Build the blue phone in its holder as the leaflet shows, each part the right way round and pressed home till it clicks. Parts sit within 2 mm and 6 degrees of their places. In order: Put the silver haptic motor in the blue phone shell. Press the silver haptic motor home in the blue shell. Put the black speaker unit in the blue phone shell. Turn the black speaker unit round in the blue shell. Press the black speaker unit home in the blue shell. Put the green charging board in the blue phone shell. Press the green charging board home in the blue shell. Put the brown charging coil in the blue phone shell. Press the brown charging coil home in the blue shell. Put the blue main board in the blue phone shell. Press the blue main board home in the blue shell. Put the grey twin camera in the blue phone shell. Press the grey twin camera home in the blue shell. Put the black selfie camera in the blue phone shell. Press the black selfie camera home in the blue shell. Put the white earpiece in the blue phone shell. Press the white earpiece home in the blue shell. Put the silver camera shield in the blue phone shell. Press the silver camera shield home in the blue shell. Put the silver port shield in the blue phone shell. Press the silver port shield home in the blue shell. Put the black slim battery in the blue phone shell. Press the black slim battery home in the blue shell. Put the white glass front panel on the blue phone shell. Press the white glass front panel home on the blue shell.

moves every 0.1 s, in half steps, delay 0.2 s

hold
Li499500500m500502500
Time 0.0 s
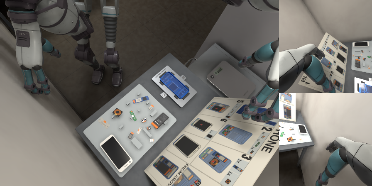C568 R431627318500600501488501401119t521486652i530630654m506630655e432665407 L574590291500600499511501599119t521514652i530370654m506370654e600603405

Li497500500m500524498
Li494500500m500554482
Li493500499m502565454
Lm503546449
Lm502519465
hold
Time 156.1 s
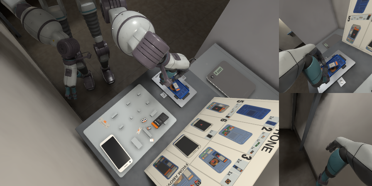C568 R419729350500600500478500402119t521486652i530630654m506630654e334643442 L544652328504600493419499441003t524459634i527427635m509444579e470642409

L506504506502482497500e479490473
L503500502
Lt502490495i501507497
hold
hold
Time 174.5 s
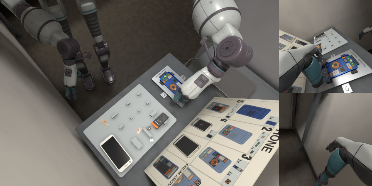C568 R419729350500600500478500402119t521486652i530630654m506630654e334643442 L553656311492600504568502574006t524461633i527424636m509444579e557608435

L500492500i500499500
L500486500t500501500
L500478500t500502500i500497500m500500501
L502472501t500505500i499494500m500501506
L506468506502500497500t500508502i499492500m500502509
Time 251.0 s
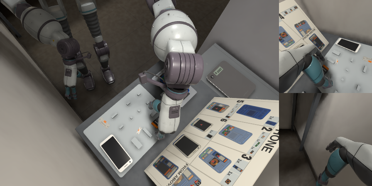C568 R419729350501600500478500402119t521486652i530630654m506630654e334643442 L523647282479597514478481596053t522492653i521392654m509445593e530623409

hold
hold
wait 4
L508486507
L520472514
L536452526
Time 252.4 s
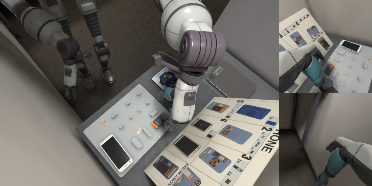C568 R419729350501600500478500402119t521486652i530630654m506630654e334643442 L533632290480597514478482596053t522492653i521392654m509445593e538618413

L514482511
L505494503
hold
hold
hold
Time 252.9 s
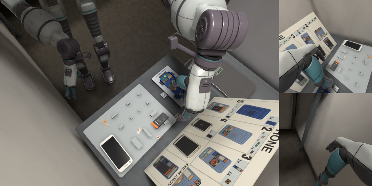C568 R419729350501600500478500402119t521486652i530630654m506630655e334643442 L538626294479597514478481596053t522492653i521392654m509445593e541616414

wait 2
L499504495499490497500t500497500i500504500
L496510491498476496500t500495499i500508494
L490518485498462496500t500492493i501510488
L487524483497450493500t502490485i503510484
L485528479498442492500t502490482i503509487
L482530475498438492500i502509493
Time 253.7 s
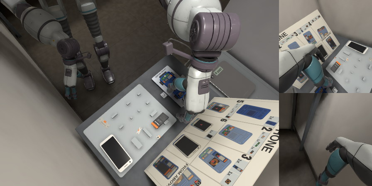C568 R419729350500600500478500402119t521486652i530630654m506630654e334643442 L537628291479597509461483590040t522484649i522403645m509445593e536620414

L483528474499436490500t500494494i501509498
L483530474499434490500t500492498i501510500
L482530475500434488500t500490499i501510500
L480532474502434489500i501505500
L481530473503434488500t501494500i501504500
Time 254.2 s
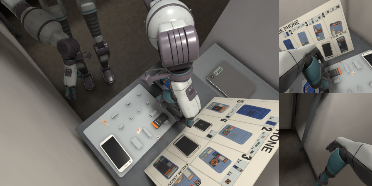C568 R419729350500600500478500402119t521486652i530630654m506630654e334643442 L534635285483598497418487556019t524471633i526418636m509445593e522626406

L481530473504436489500t500493500i500502500
L481528473506436490500t500503500i500503499m500500499
L482528471506434490500t500501499i500504498m500500497
L482530471506434490500t500501500i500501500m499500500
L482530471508436491500t500497500i500499501m500500501
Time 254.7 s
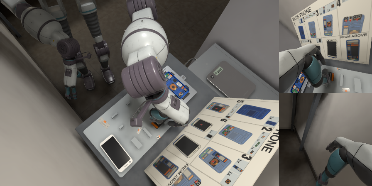C568 R419729350500600500478500402119t521486652i530630654m506630655e334643442 L530643278493599493400493504009t524465633i527424635m509445592e505625391

L486526473507442492500t500496500
L488520477506448494500t500499500i500500499e432458427
L491518483505460496500t500497499i500503499m500500498e431466440
L490512489504472498500t500498500i500499500m500500501e443472454
L494508494504486498500t500498500i500501500m500501500e470484475
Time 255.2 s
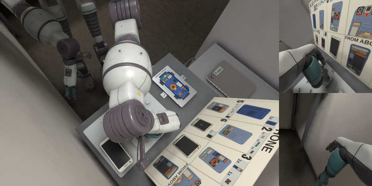C568 R419729350500600500478500402119t521486652i530630654m506630654e334643442 L527649272501600496411499455006t524462633i527425635m509445593e488616373

Li500498501m500500501
hold
hold
hold
hold
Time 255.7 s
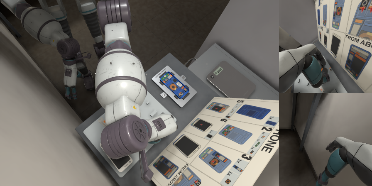C568 R419729350500600500478500402119t521486652i530630654m506630654e334643442 L527651271502600498415500447004t524460633i527424635m509446593e484614370

hold
hold
L503512495497500498500e510502503
L506526490493500496500e521504508
L508536491493500496500e529504510
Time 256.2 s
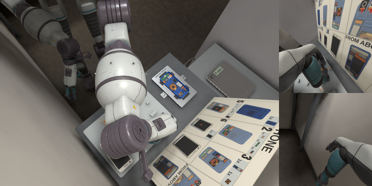C568 R419729350501600500478500402119t521486652i530630654m506630654e334643442 L526651270502600497415500447004t524460633i527424636m509446593e485614370

L507532492493500496500e529502510
L502524497e523500509
L502520501e518500506
L500516500e514500504
L500512500e513498501
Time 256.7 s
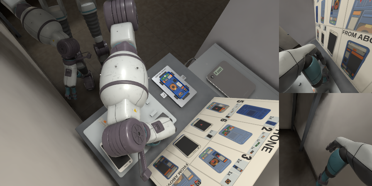C568 R419729350501600500478500402119t521486652i530630654m506630655e334643442 L528659269506600493415501447004t524460633i527424636m509446593e491614372

L500506500e509498501
Le504500500
L500504500
Li499500500
Lt500500501
Lt500497500i500503500
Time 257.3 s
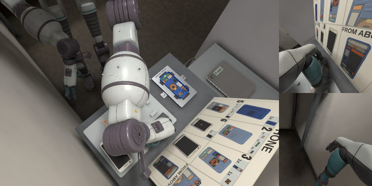C568 R419729350501600500478500402119t521486652i530630654m506630654e334643442 L528660269505600493415501447004t524460633i526424635m509446593e493614372

L500502500t500495500i500504500e507498500
Li500505500e512498500
Lt500497500i500504500
Lt500501500i500501500
Lt500499499i500502499m500500499
Lt501497498i501504498m500501496
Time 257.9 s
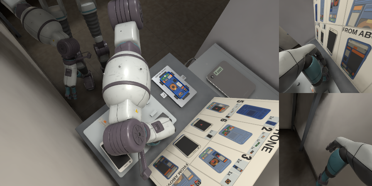C568 R419729350501600500478500402119t521486652i530630654m506630654e334643442 L528660269505600493415501447000t524456633i527427635m509445593e494614372

Lt501496498i501505498
Lt501495498m500500496
Lm500500496
L500496500m500500496
L500490500i501506498m500500496
L502478501m500500496
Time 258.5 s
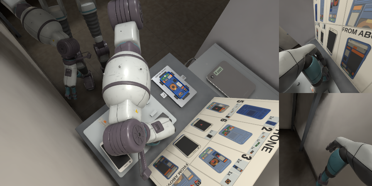C568 R419729350501600500478500402119t521486652i530630654m506630654e334643442 L528660269505600493415501447000t524456633i527427635m509446586e494614372

L507468509500506500500
L520466533500522500500m500500496
L537474562502540501500
L551486586501556503500
L559494596499564502500m500498499e604558649
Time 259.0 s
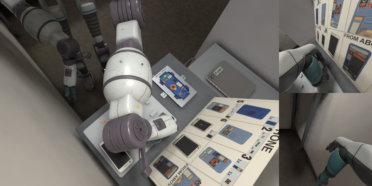C568 R419729350501600500478500402119t521486652i530630654m506630654e334643442 L530653272505600492411501455000t524456633i527428636m509446580e501619381

L561502601499568502500e609544661
L559504600500568500500e606526661
L556502594501568503500e599508657
L550502584501568503500e595492650
L537500559499568502500e584480625
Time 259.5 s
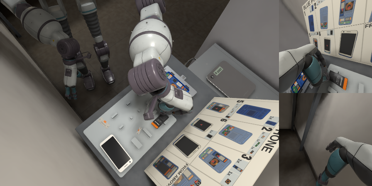C568 R419729350501600500478500402119t521486652i530630654m506630654e334643442 L544652296501600491400502509000t524456633i527428636m509444579e527629419

L521502536499568502500e571472599
L510500518500568504500e564466576
L508498507500568504500e561458562
L506500506498568503500e559454554
L506500506498568503500e558450547
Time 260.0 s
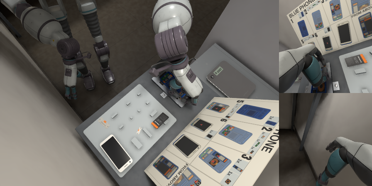C568 R419729350501600500478500402119t521486652i530630654m506630654e334643442 L551652307496600494422501563000t524456633i527428636m509444579e545621441

L508500507498568503500
L507498504498568503500
L507498504498568503500
L505500503498568503500
L507500504500568504500
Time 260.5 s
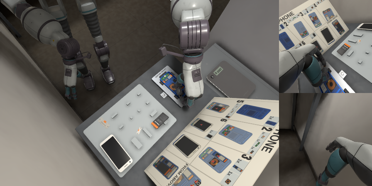C568 R419729350501600500478500402119t521486652i530630654m506630654e334643442 L551652309493600498470500595000t524456633i527428636m509444579e558609449

L505498503500568504500
L507498504500566504500
L505500503500566504500
L504500505500568504500
L503498502500568504500
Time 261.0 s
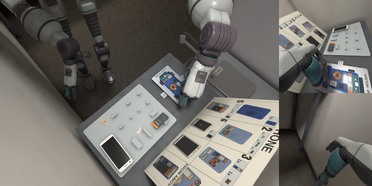C568 R419729350500600500478500402119t521486652i530630654m506630655e334643442 L553652310493600502527500596000t524456633i527428636m509444579e565600445

L503498502501568503500
L503500502501568503500
L503498502502568501500
L502498504502568501500
L502498504502568501500
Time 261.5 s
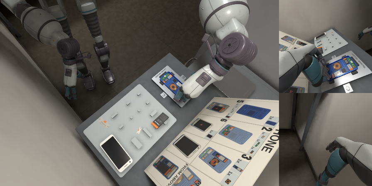C568 R419729350500600500478500402119t521486652i530630654m506630654e334643442 L553652312494600506576501565000t524456633i527428636m509444579e564598431

L502500504502568501500
L502500504502568501500
L502498504503568499500
L502498504503568499500
L502498504503568499500e487470432
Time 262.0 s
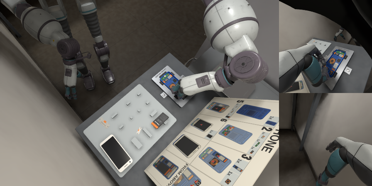C568 R419729350500600500478500402119t521486652i530630654m506630654e334643442 L554652313498600507599501512000t524456633i527428636m509444579e561594414

L502500504503568499500e499454439
L502498504501568498500e508438444
L504498505501562498500e510436452
L504498505503554499500e507442460
L502502504503542499500e505456468
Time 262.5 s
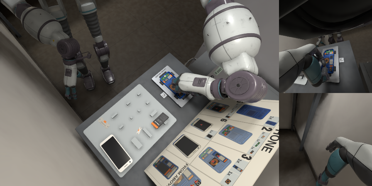C568 R419729350500600500478500402119t521486652i530630654m506630655e334643442 L555653314503600507589500455000t524456633i527428636m509444579e561582400

L501502503502530501500e504466477
L503498499500516500500
hold
hold
hold
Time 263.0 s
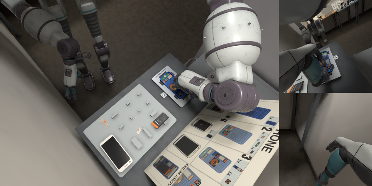C568 R419729350501600500478500402119t521486652i530630654m506630654e334643442 L556653315506600506573500432000t524456633i527428636m509444579e562575396

hold
hold
hold
L500508500
L498516499502500501500
L498518499
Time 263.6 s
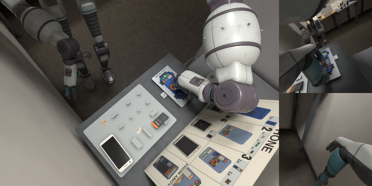C568 R419729350501600500478500402119t521486652i530630654m506630655e334643442 L556653315506600507574500432000t524456633i527428636m509444579e561575396

L498514499
L500510500
L500508500
hold
hold
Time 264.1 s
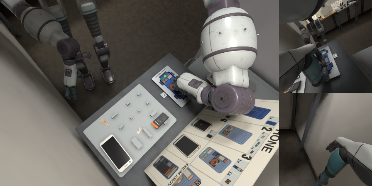C568 R419729350501600500478500402119t521486652i530630654m506630654e334643442 L556656315505600508574501432000t524456633i527428636m509444579e560577394

L500502500t500496499i501505497
Lt500499500i500502499
Lt500501500i500499500
hold
Lt500502500i500498500
hold
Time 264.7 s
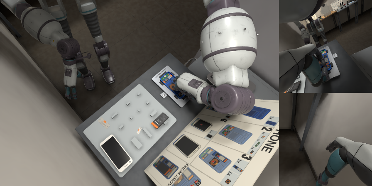C568 R419729350501600500478500402119t521486652i530630654m506630654e334643442 L556657315505600507574501432001t524457633i527427636m509444579e560577395

hold
Lt500502501
Lt500502501
hold
Lt500502501
Lt500502501
Lt500506501i500497500
L500500500t500511502i499493500m500501506
L500496500t500515501i499490499m500502509
L500490500t500517501i499489500m500502509
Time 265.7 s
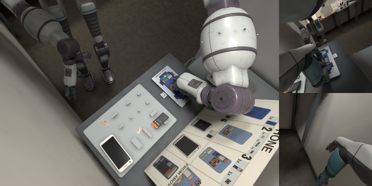C568 R419729350501600500478500402119t521486652i530630654m506630654e334643442 L555656315505600507573501432008t524462633i527422636m509444580e560577395

L500482500t500514500i499490500m500500507
L501472498t499508505i498490504m500500505
L503468499497492501500t497505511i497492508
L509466501495482501500t496506515i496490514
L520474502490466501500t498506513i498493514e530488544
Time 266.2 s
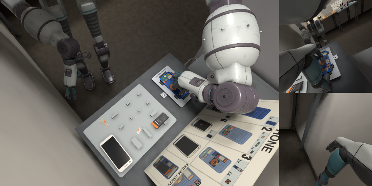C568 R419729350501600500478500402119t521486652i530630654m506630654e334643442 L555651315505600507575501433035t523482639i524405640m509446592e562575396

L527484502484452500500t501509508i499490509e537492562
L533492503480444498500t502505504
L532496505479442497500t502503501
L531496502480444495500t501501500
L528496500482448494500t499501499
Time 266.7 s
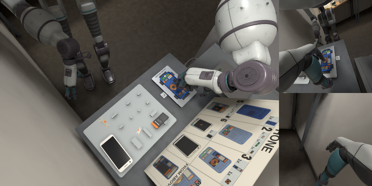C568 R419729350501600500478500402119t521486652i530630654m506630655e334643442 L562647315507600496594493468052t523491654i521392654m509446592e570574411

L526498499486462496500t498501500
L526500499491478499500
L519502500496492500500
hold
hold
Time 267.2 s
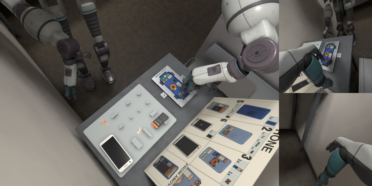C568 R419729350501600500478500402119t521486652i530630654m506630655e334643442 L569646314512599489599488496053t521493653i521392654m509446592e574574422

L500500500
hold
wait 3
L500504500
L500510500
L501514498
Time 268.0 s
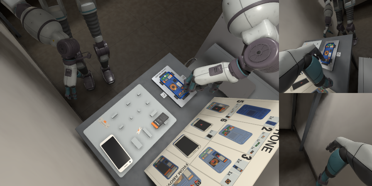C568 R419729350501600500478500402119t521486652i530630654m506630655e334643442 L569647314512599489599488496053t521493653i521392654m509446592e574574422

L501514498
L502512501
L502510501
L502506501
hold
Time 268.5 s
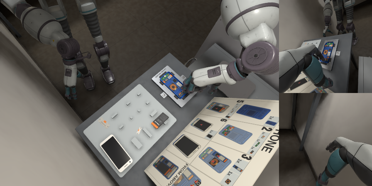C568 R419729350501600500478500402119t521486652i530630654m506630654e334643442 L569650314511599489599488496053t521493653i521392654m509446592e574576422

hold
hold
L501504503500494500500e505494508
L500504504500488500500
L501502505501486498500
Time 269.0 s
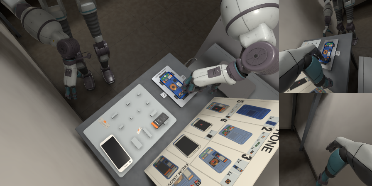C568 R419729350501600500478500402119t521486652i530630654m506630655e334643442 L569650314511599489599489497053t521493653i521392654m509446592e574575422

L499502506499486497500
L500504504499486497500i501500501
L500504507500486500500
L501504505500486500500
L501504505500486500500
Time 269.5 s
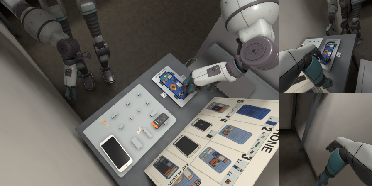C568 R419729350501600500478500402119t521486652i530630654m506630655e334643442 L569650316512599491599488509053t521493653i521392655m509446592e575575426

L500504504
L499504502499496497500
L500502500
L500500500
L500496500i500500499
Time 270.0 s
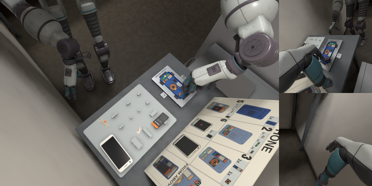C568 R419729350501600500478500402119t521486652i530630654m506630655e334643442 L569650316513599491598488516053t521493653i522392655m509446592e576575429

L500492500
L500486500
L500482500
hold
L500496500
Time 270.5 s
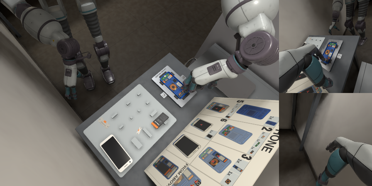C568 R419729350501600500478500402119t521486652i530630654m506630654e334643442 L569647316514599491598488516053t521493653i522392654m509446592e576574429

hold
hold
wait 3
L500508500
L500514500
L500518500
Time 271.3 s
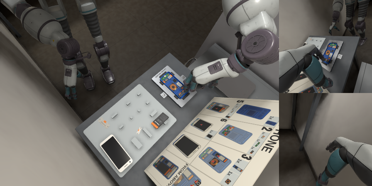C568 R419729350501600500478500402119t521486652i530630654m506630654e334643442 L569647316514599491598488516053t521493653i522392654m509446592e576574429

L502514501
L502512501
L502512501
L500516500
L502522501
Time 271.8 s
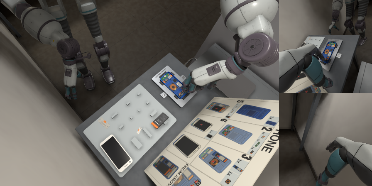C568 R419729350501600500478500402119t521486652i530630654m506630654e334643442 L569650317514599491598488516053t521493653i522392654m509446592e576575429

L503526499i500500501
L503528499
L503528499
Li500499501
hold
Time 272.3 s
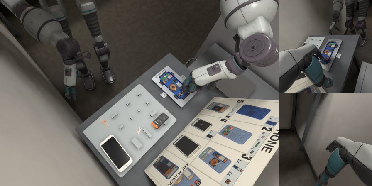C568 R419729350501600500478500402119t521486652i530630654m506630654e334643442 L569650317511599490598491516053t521493653i521393654m509446592e575576429

Li501498501
hold
L501516498t500497500i501502500
L501498498t500495498i501506495e506486501
L485482491504494493500t501491493i502509490
